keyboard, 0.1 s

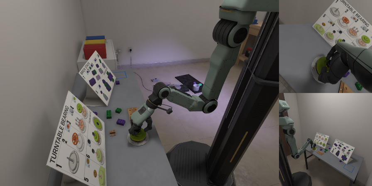R 9 665 593, -1 100 0, -90 0 -44, 19, tips 24 29 128, 23 84 130, 8 52 90, -13 48 80. Base. Camera 716, 0 56 83, 100 0 0

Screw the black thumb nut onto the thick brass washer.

> a4 w6 x1 thumb -1 -1 0
